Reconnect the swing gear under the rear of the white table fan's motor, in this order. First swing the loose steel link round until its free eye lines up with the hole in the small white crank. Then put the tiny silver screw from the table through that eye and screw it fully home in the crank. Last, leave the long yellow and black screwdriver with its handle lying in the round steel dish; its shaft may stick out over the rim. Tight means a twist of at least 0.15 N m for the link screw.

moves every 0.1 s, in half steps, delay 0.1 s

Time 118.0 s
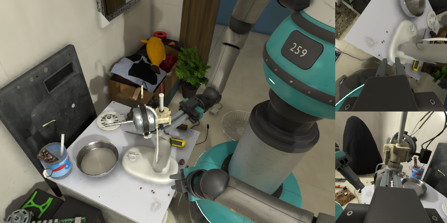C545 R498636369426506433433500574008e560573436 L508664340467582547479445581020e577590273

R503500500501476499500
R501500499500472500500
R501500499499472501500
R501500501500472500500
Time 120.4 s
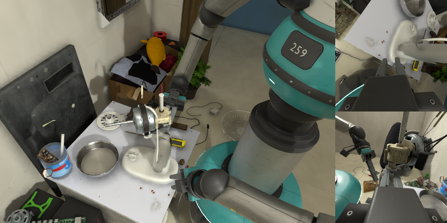C545 R499636369475507403403500525013e535569438 L508664340467582547479445581020e577590273

hold
R500500500500510500500
R500500500499534499500
R501500501499554499500
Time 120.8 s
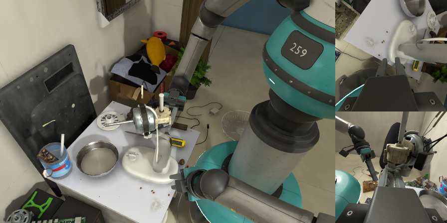C545 R498636369472507404404500528015e536569439 L508664340467582547479445581020e577590273

R500500503500562500500
R497500503500558500500
R496500501501546499500
R496500498501532499485e544510483
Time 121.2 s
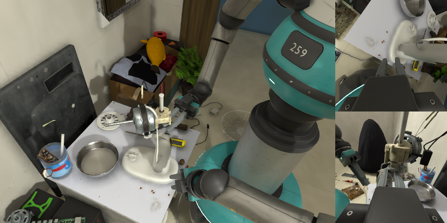C545 R498636369436506423423500564015e553571438 L508664340467582547479445581020e577590273

hold
hold
hold
R500500500500500500500
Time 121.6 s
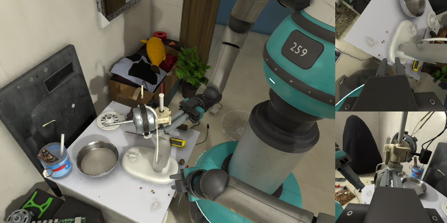C545 R498636369426507433433500574008e559572436 L508664340467582547479445581020e577590273

hold
hold
R500500500500484500500
R501500499500468500500
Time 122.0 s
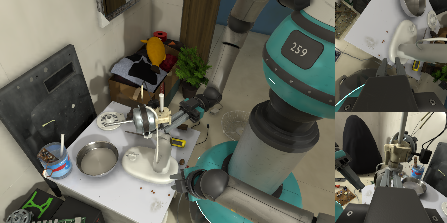C545 R498636369426507433433500574008e559572436 L508664340467582547479445581020e577590273

R501500501500462500500
R501500501500460500500
R501500501500460500500
R500500500500462500500
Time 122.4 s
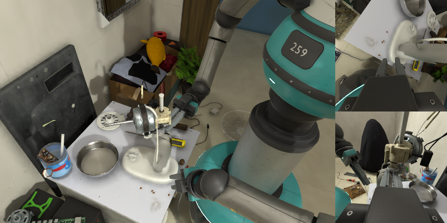C545 R498636369446507416416500554008e547570439 L508664340467582547479445581020e577590273

R500500500500462500500
R500500500500464500500
R499500501500478500500
R499500501500492500500
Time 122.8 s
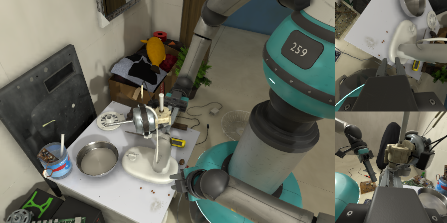C545 R499636369472507404404500528008e536569439 L508664340467582547479445581020e577590273

hold
hold
R499500501500500500510
R499500501500500500507
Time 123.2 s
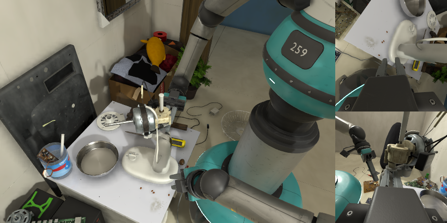C545 R499636369475507403403500525008e534569438 L508664340467582547479445581020e577590273

hold
hold
hold
hold
R500500500500526500500
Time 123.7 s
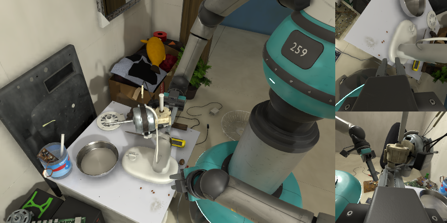C545 R499636369475507403403500525015e534569438 L508664340467582547479445581020e577590273

R500500503500552500500
R503502503500562500500
R497502503500562500500
R497500500500550500500
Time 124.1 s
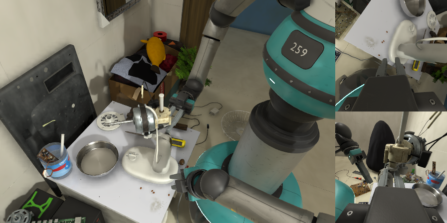C545 R498636369448507415415500553015e546570439 L508664340467582547479445581020e577590273

R496500498500536500485
R496500498500520500500
hold
hold
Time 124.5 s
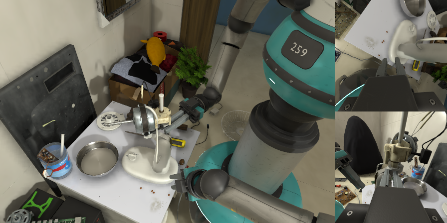C545 R498636369426507433433500574008e559573436 L508664340467582547479445581020e577590273

hold
hold
R500498500500476500500
R500496500499452501500
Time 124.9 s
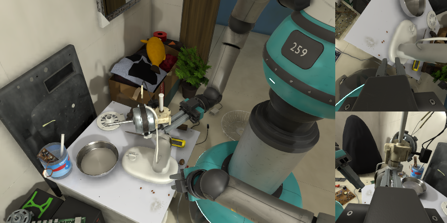C545 R498637369426507433433500574000e559573436 L508664340467582547479445581020e577590273

R499494501499452501500
hold
hold
R500496497499498501500
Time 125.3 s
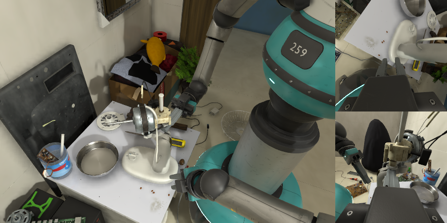C545 R498637369446507416416500554000e547570439 L508664340467582547479445581020e577590273

hold
hold
R500500500500500500500
hold
hold
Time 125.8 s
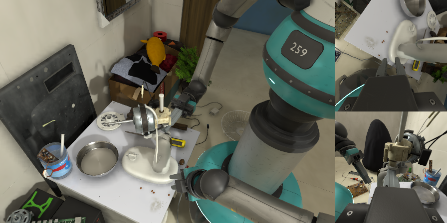C545 R498637369447507415415500553000e546570439 L508664340467582547479445581020e577590273

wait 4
R500500500500500500515
hold
hold
hold
R501500499500504500500
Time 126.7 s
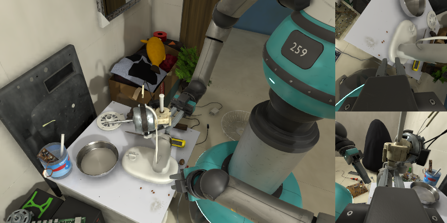C545 R498637369447507415415500553015e546570439 L508664340467582547479445581020e577590273

R499498499500526500500
R497498500500544500500
R497496500500540500500
R497500503500524500500
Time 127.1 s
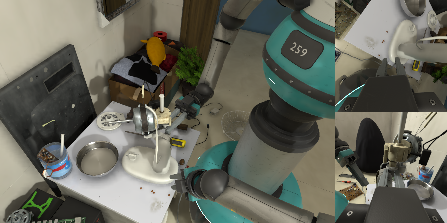C545 R498636369434507425425500566015e554571438 L508664340467582547479445581020e577590273

R497500500499510501500
hold
hold
R500500497
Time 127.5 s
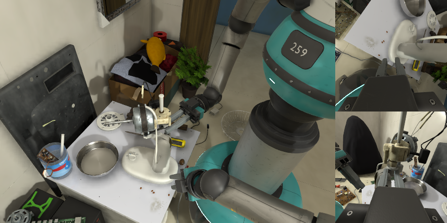C545 R498636369426506433433500574015e560573436 L508664340467582547479445581020e577590273

R502498493
hold
R502498496500500500500
hold
hold
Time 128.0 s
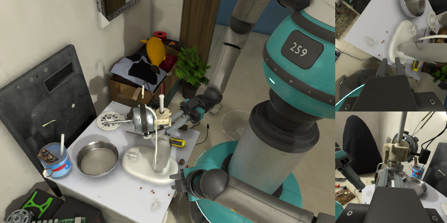C545 R498636368426507433433500574015e560573435 L508664340467582547479445581020e577590273

R500500500500490500500
R500500503500480500500
R500498503500478500500
R499498501500482500500
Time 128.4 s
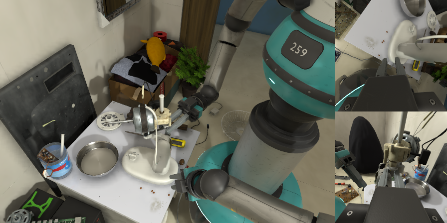C545 R498636369432507427427500568015e557572437 L508664340467582547479445581020e577590273

R500498500499488501500
hold
hold
hold
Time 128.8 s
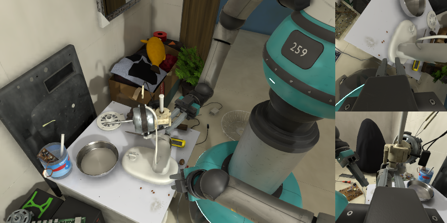C545 R498636368438506422422500562015e552571438 L508664340467582547479445581020e577590273

R501502501500500500485
hold
hold
R499500501
hold
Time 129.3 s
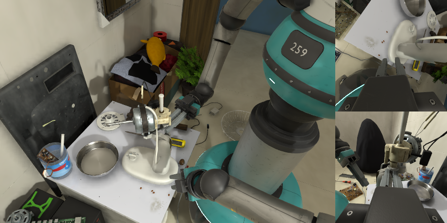C545 R498636369438506422422500562008e552571438 L508664340467582547479445581020e577590273

hold
R499500499500496500500
R499500499500470500500
R500500500500440500500
R500500500500426500500
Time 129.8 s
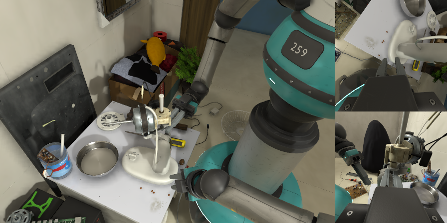C545 R499636368445506417416500555008e548570439 L508664340467582547479445581020e577590273

R501500499500428500500
R500500500503454500500
R499500501503484500510
R499500501500498500507
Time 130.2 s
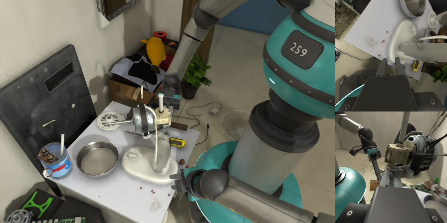C545 R499636368490507401400500510008e530570436 L508664340467582547479445581020e577590273

hold
hold
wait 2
R502500511
R503502527
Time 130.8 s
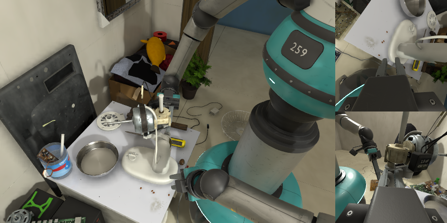C545 R499636369490507401400500510015e529570436 L508664340467582547479445581020e577590273

R504504543
R505512550503498503500
R504542548521486516500
R500576544537472531535
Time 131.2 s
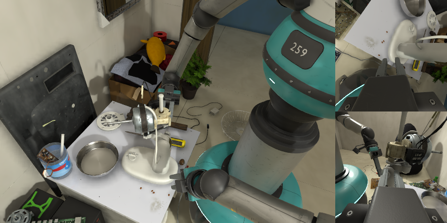C545 R500637377491508401400499509015e530570436 L508664340467582547479445581020e577590273

R497592541547458538500
R497592541548450537500
R497580541547444533500
R499564537547438524500
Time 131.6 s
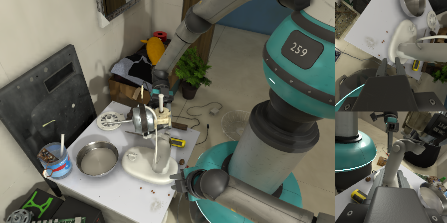C545 R499655386512538408406476477036e522573430 L508664340467582547479445581020e577590273

R498546532548436516500
R498532530548436507500
R498522527549436509500
R496520525548436513500
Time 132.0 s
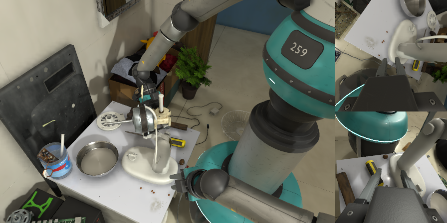C545 R499665393542568440431481430050e511569426 L508664340467582547479445581020e577590273

R504532519539440521500
R508544512527448526500
R515546505513466520500
R517540498505482511500
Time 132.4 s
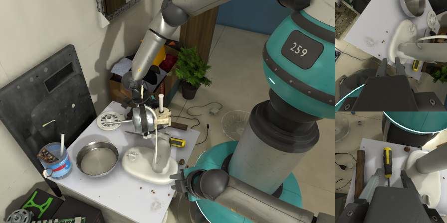C545 R499671397549585480466497406050e504564424 L508664340467582547479445581020e577590273

R514524498
R506508500501498501500
hold
hold
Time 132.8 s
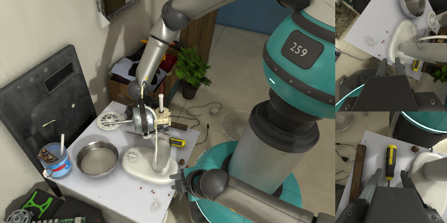C545 R502678397544589490478500402050e504566422 L508664340467582547479445581020e577590273

R504518502499498493500
R508538503496498484500
R516542502495498483500
R518534499
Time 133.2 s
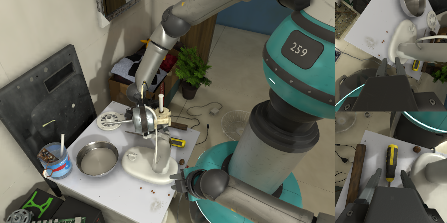C545 R503682398549586489479500402050e505572416 L508664340467582547479445581020e577590273

R516526499500500497500
R508514500
hold
hold
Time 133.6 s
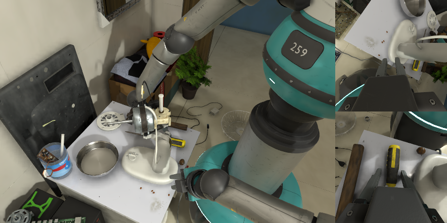C545 R506687398553584488479500402050e507578407 L508664340467582547479445581020e577590273

R500504500500500500460
R500504500500500500460
R500502494499500501460
R499502490497500503464
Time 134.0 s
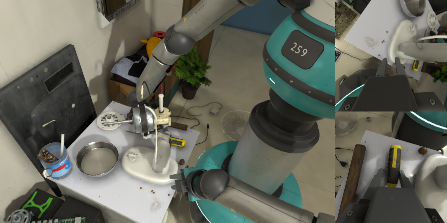C545 R506687399554583489479501402036e507578407 L508664340467582547479445581020e577590273

hold
hold
hold
hold
R496486498500502503500
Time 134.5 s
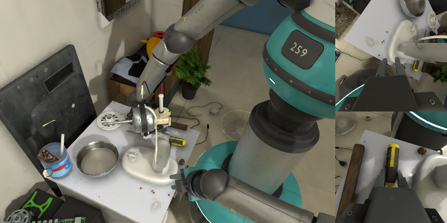C545 R506687398553584489480500402028e507578408 L508664340467582547479445581020e577590273

R490466501501504504500
R477448513501512507500
R463440519498520507500
R440446524497534508500
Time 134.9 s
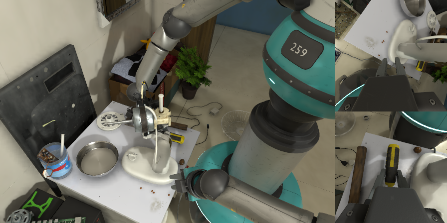C545 R502679399549586486474500404028e505571418 L508664340467582547479445581020e577590273

R417456523494546508500
R407466521493554510500
R403472517493558512500
R404480508493560512500
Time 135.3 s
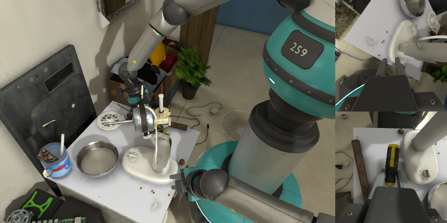C545 R487671403537588470447494416028e505564426 L508664340467582547479445581020e577590273

R405486498494560514500
R411494482495560515500
R418498468495562515500
R424502454495562515500
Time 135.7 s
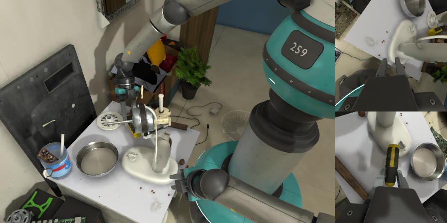C545 R465668402506589454414481453028e506564426 L508664340467582547479445581020e577590273

R428504450498560516500
R433506443501560516500
R437512439502558514500
R449518443503548509500
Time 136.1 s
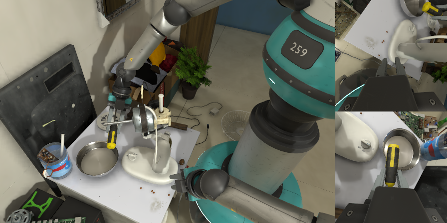C545 R449669390475587458405471495028e506564426 L508664340467582547479445581020e577590273

R462524451503536503500
R476526465501524501500
R487526477500514500500
R496516490
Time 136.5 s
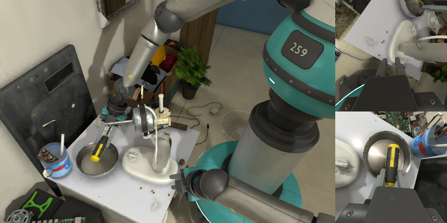C545 R442674381464587466407467516028e499566416 L508664340467582547479445581020e577590273

R500506497500502500500
hold
hold
R500512492
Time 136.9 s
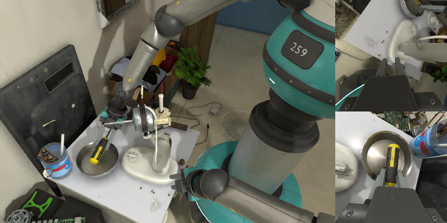C545 R442676380463587467407468519028e499568413 L508664340467582547479445581020e577590273

R499522484
R502522487
R500514497
R500508500
